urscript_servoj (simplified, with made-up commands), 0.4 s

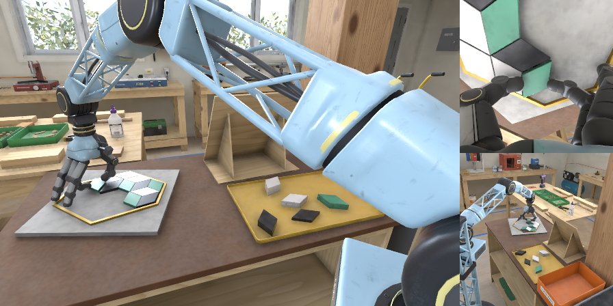R joints 20 62 10 59 -9 59 -99, 911 -225 911, 1 1 -100, 3 100 1, 38, tips 0 -33 158, 30 111 167, 0 28 160, -30 111 168. Torso joints 543. Base. Camera 197 210 1329, 41 -82 -39, -89 -45 1
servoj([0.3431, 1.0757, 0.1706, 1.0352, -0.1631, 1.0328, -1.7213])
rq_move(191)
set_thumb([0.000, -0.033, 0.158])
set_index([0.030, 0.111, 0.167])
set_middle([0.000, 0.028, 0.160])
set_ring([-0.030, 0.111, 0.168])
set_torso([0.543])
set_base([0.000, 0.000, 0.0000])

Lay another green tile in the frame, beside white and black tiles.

servoj([0.3450, 1.0768, 0.1703, 1.0374, -0.1638, 1.0299, -1.7229])
rq_move(197)
set_thumb([0.000, -0.031, 0.158])
set_middle([0.000, 0.026, 0.159])
set_ring([-0.030, 0.111, 0.167])
